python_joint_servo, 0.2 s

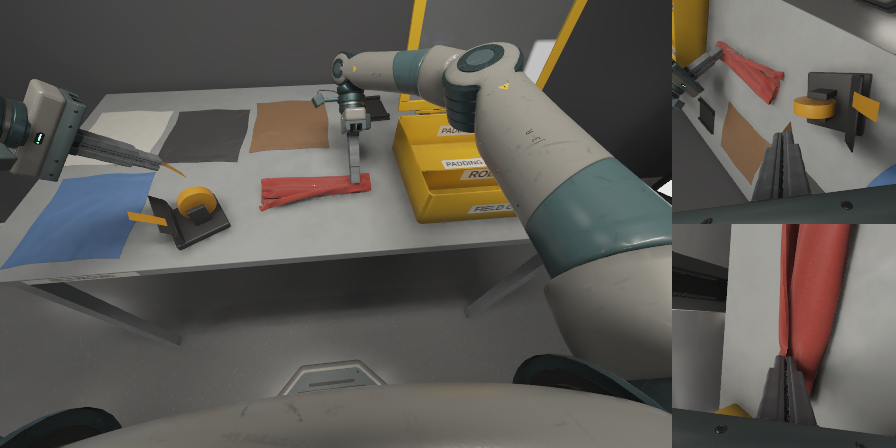R joints 91 8 -116 46 -48 106 -55, 620 -105 884, -64 0 -77, 77 -1 -64, 2. L joints 112 78 -105 124 -78 54 -98, 549 310 1040, 40 -50 -77, -47 61 -64, 1. Torso joints 664. Base. Head -6 54. Camera 127 -4 1379, 58 -6 -81, -10 -100 0
right.servo_j([1.593, 0.135, -2.022, 0.806, -0.844, 1.844, -0.957])
right.gripper.move(0.002)
left.servo_j([1.962, 1.367, -1.830, 2.169, -1.368, 0.938, -1.709])
left.gripper.move(0.001)
torso.move(0.664)
base.move(0.000, 0.000, 0.000)
head.move(-0.099, 0.949)

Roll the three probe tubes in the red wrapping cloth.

right.servo_j([1.593, 0.135, -2.022, 0.804, -0.844, 1.845, -0.958])
right.gripper.move(0.000)
left.servo_j([1.979, 1.214, -1.876, 2.286, -1.714, 0.858, -1.156])
left.gripper.move(0.000)
